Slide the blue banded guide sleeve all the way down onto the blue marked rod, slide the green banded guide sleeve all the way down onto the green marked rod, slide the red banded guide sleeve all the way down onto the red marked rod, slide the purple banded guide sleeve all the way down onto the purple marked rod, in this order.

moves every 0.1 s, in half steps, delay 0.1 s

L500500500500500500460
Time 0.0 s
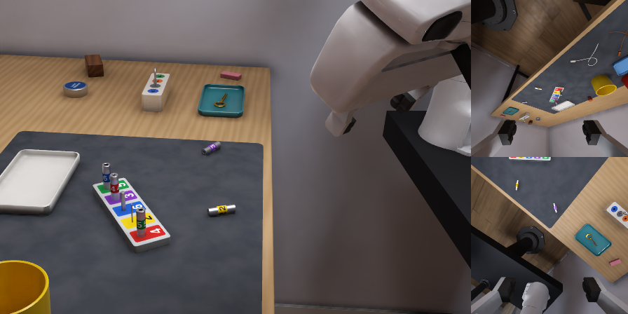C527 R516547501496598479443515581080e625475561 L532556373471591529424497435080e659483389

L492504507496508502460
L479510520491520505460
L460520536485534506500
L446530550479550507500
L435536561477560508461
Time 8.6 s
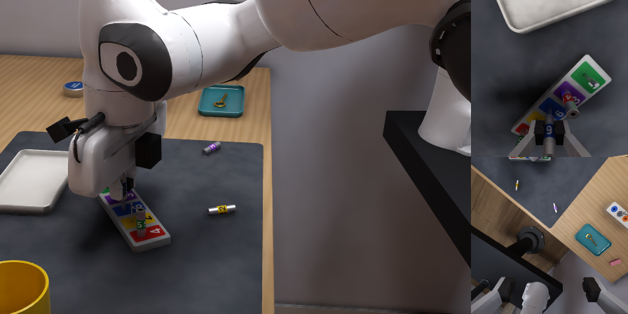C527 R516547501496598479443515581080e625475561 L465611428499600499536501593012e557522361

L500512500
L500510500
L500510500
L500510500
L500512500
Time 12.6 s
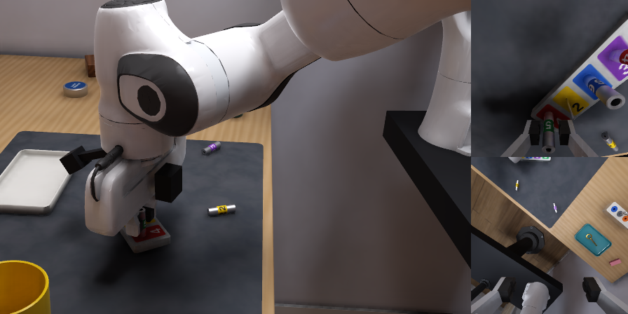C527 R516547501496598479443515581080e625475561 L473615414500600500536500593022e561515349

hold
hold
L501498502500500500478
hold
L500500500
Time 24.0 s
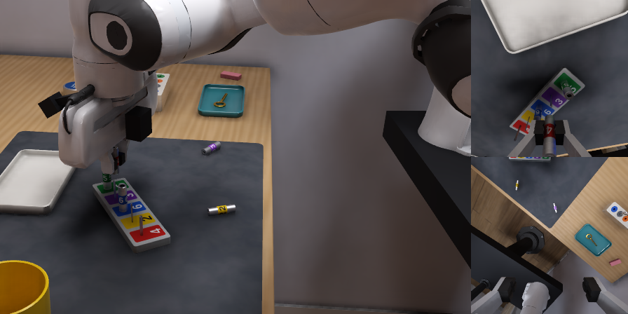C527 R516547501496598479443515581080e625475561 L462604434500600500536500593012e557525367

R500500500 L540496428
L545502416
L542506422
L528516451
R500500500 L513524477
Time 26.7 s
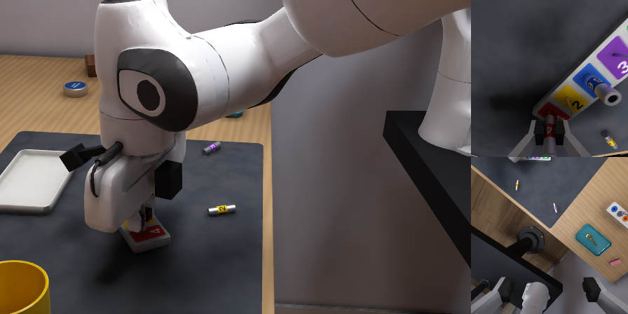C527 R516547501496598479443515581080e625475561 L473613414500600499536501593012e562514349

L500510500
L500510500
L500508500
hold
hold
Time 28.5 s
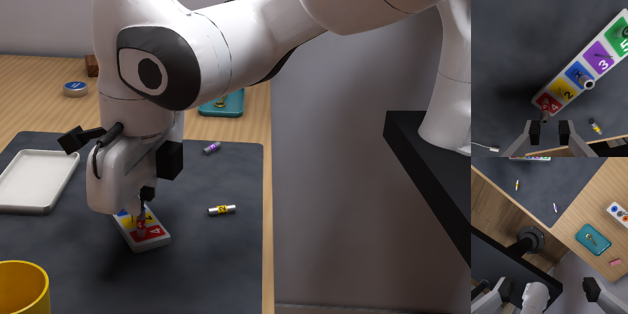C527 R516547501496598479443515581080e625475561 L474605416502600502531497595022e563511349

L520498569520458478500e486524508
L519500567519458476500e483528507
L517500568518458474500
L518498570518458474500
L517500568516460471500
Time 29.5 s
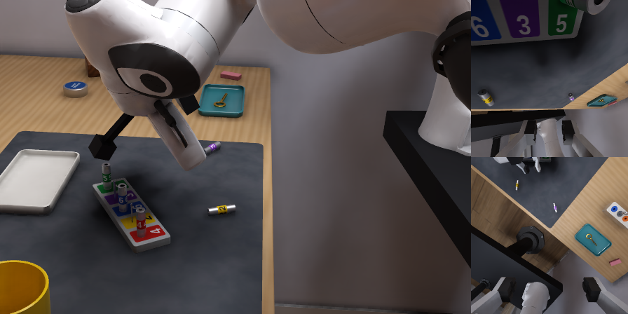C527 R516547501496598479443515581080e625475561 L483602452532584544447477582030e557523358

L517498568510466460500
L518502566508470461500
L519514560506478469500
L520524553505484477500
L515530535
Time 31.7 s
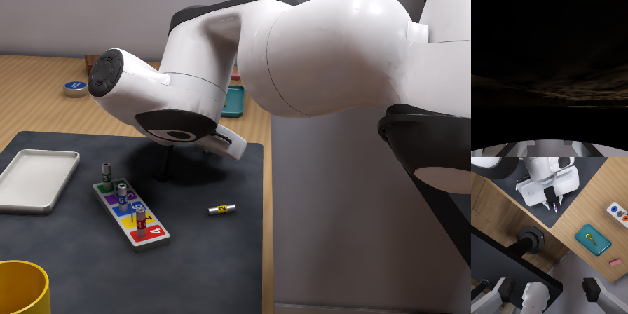C527 R516547501496598479443515581080e625475561 L495617481547564560421500561030e554543373

L500504500
L499504498
L500504500
L500504500
L500504500
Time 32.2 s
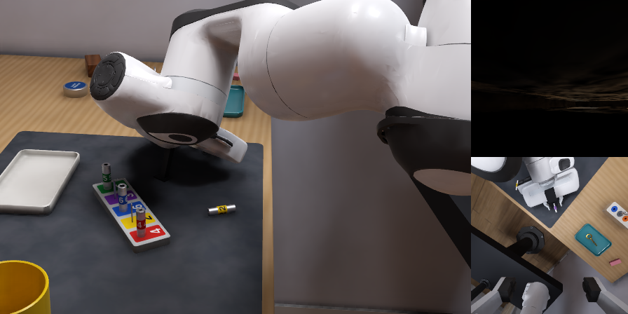C527 R516547501496598479443515581080e625475561 L495618481547565560421500561030e554544374

L500502500500500500470
L500500500
hold
hold
hold
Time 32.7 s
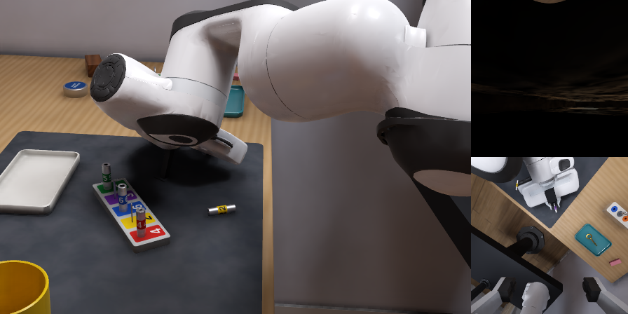C527 R516547501496598479443515581080e625475561 L495619481547565560421500561011e554544374

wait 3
L500488500
L500474500
L500460500
L500456500e500482488
L500462500
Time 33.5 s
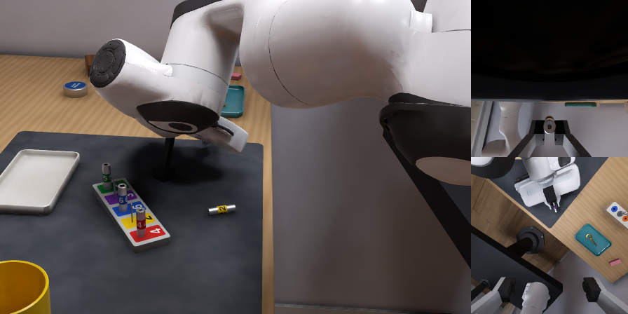C527 R516547501496598479443515581080e625475561 L495613481547565560421500561011e554541373

L500474500
L501488502
hold
hold
hold
L500482500501502502500
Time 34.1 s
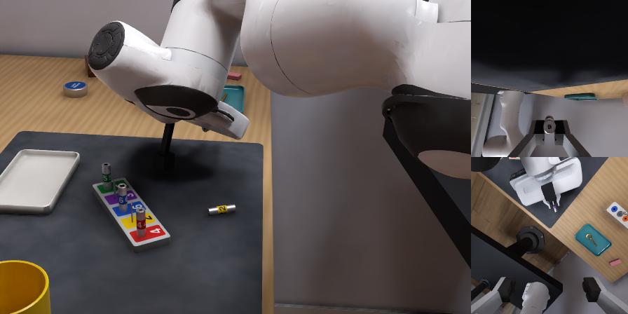C527 R516547501496598479443515581080e625475561 L495608481547565560421500561011e554539371

L499462498502502504500
L492446490503504510500
L488448482505508518500
L477464471509516534500
L473484463513524548500
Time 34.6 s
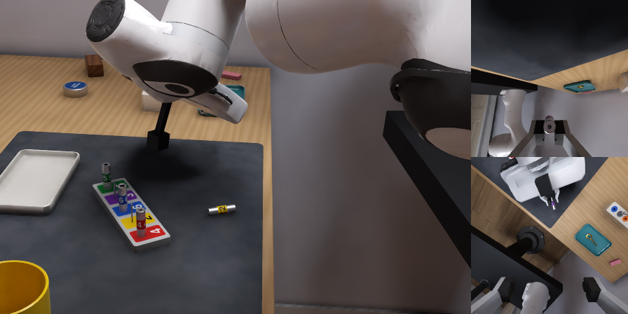C527 R516547501496598479443515581080e625475561 L494598480544567560424492564011e555532368

L470498457514528554500
L469500456510528556500
L467500456506528553500e503484460
L468500458505530554500
L467502456505530554500
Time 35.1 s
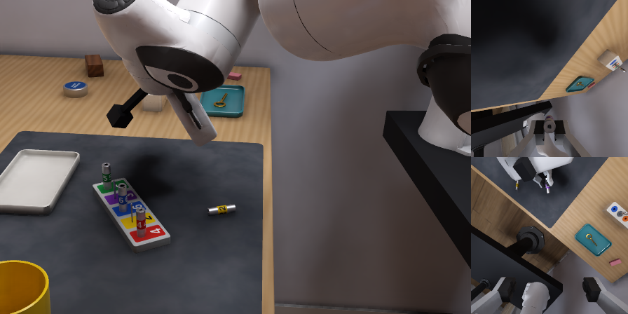C527 R516547501496598479443515581080e625475561 L485596468523577559457453577011e556525358

L469500456502530554500
L469500456499532553500
L467502456498532554500
L467500456495532553500
L469500456492532552500
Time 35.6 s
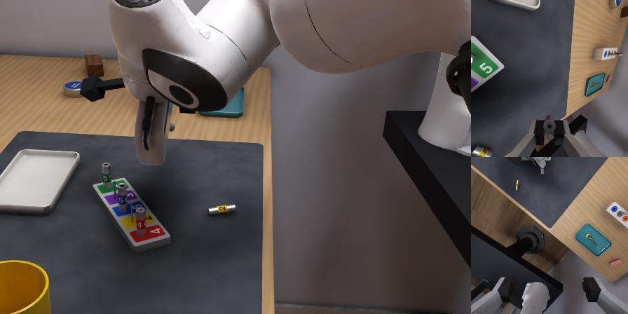C527 R516547501496598479443515581080e625475561 L476596456499582557512443582011e558522349

L469500456490532553500
L469502456488532552500e505498477
L467500456485532552500
L467502456485530552500
L469508460485528547500
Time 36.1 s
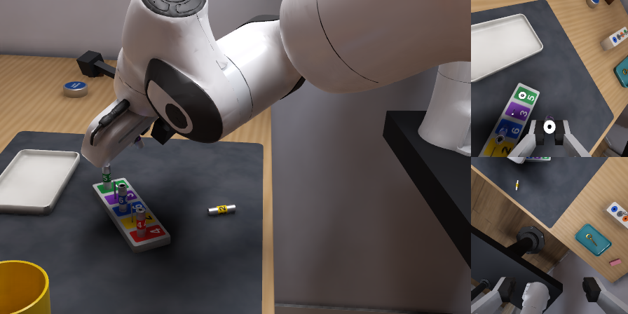C527 R516547501496598479443515581080e625475561 L467596444474581552561471574011e559520343

L474518464485524540500
L482526476490514524500
L493528488
L498518496
L500506500
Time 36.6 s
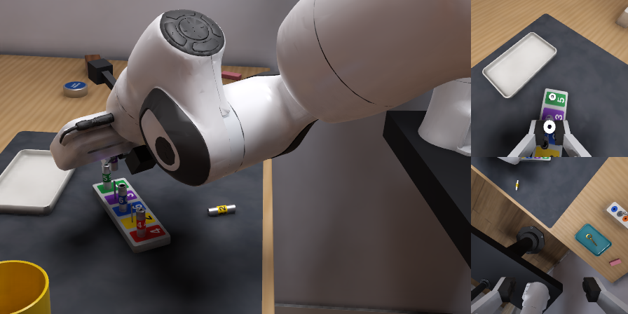C527 R516547501496598479443515581080e625475561 L461601436460577550578499563011e559522342

L500500500
L500500500500500500500
hold
L500500500
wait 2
L500502500
L499506498502500499500
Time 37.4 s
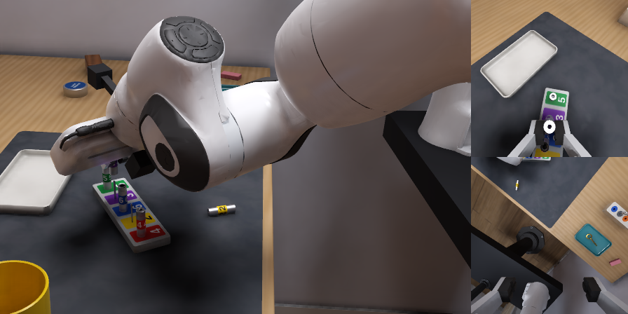C527 R516547501496598479443515581080e625475561 L461602436460577550578499563011e559522343

L499510498
L499512498
L501510502
L500508500
L500508500
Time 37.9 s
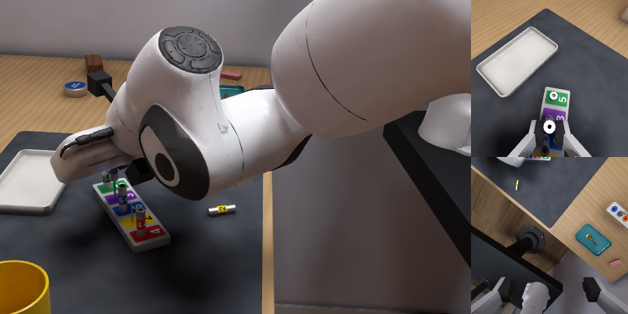C527 R516547501496598479443515581080e625475561 L461605436461577551578498563011e558524343

L500510500
L501514502
L501518502
L503522501
L500500500500500500500
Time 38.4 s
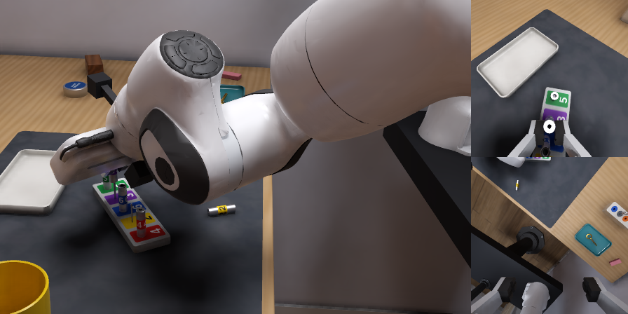C527 R516547501496598479443515581080e625475561 L461605436460576551578499563011e558524343

L502500499499500498500
hold
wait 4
L501504502
L501508502
L500512500
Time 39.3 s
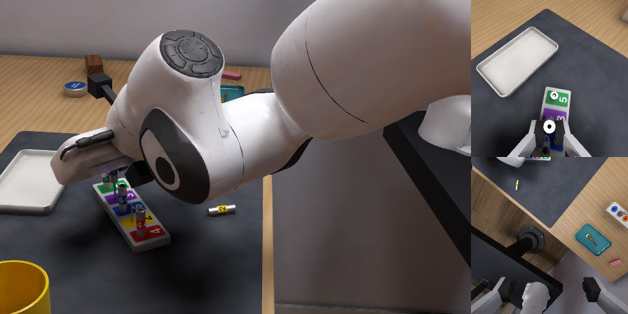C527 R516547501496598479443515581080e625475561 L461605436460576551578499563011e558524343

L499512498
L501510497
L502508499
L499510498
L500510500
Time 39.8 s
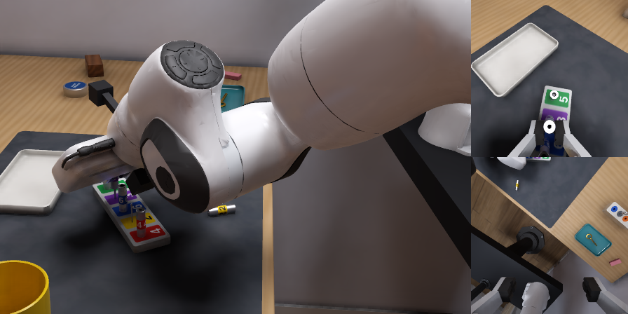C527 R516547501496598479443515581080e625475561 L461608436460576551578498563011e557526344

L499510498
L499510498
L499512498
L499512498
L499512498
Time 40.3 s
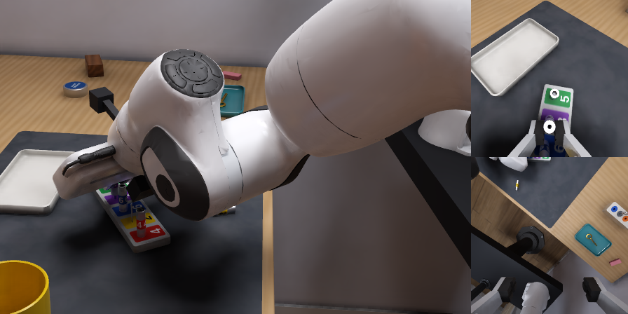C527 R516547501496598479443515581080e625475561 L461611436460576551578499563011e557527344

L499512498
hold
hold
L500500500500500500500
hold
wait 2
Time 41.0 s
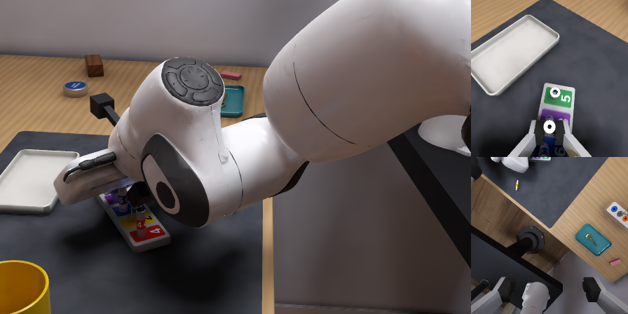C527 R516547501496598479443515581080e625475561 L461613436460576551578499563011e556528345

L500500500500500500511
hold
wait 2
L500498500
L500486500499500498500
L500468500
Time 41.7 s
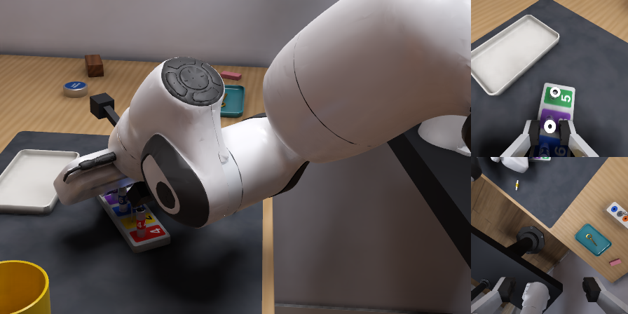C527 R516547501496598479443515581080e625475561 L461612436460576551578499563022e556528345

L502444499
L509430495500500500540
L529422486500500500540
L552430478499502498540
L558442473500502500540
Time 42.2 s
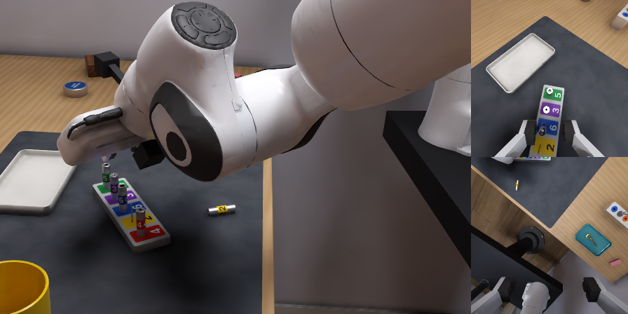C527 R516547501496598479443515581080e625475561 L466595433460576551578499563041e561517341

L555454475500500500528
L542470481
L526480490
L511494494
L504498498
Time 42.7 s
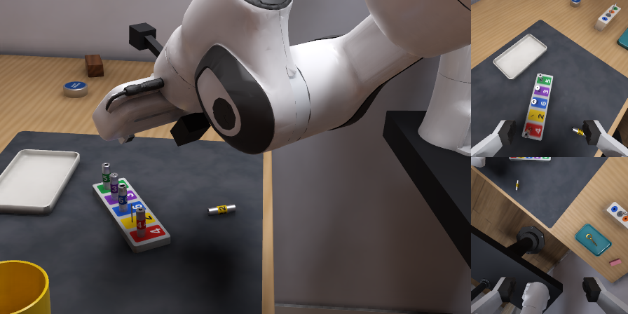C527 R516547501496598479443515581080e625475561 L477586428460576551577499563080e572503335

hold
hold
hold
hold
hold
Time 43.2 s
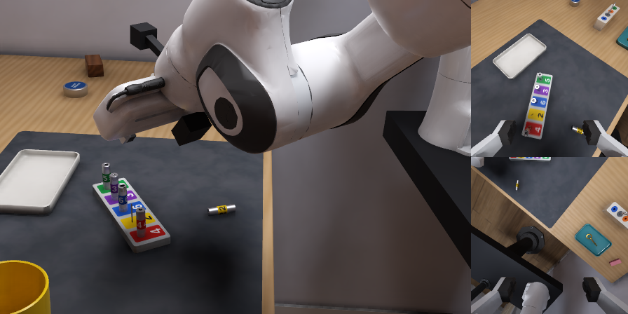C527 R516547501496598479443515581080e625475561 L477586428460576551578499563080e572503334

hold
hold
hold
hold
hold
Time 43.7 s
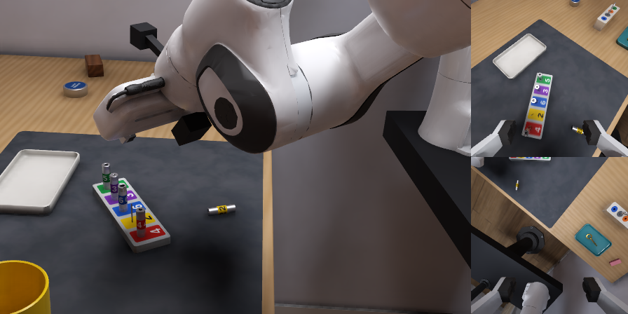C527 R516547501496598479443515581080e625475561 L477586428460576551578499563080e572503334

done
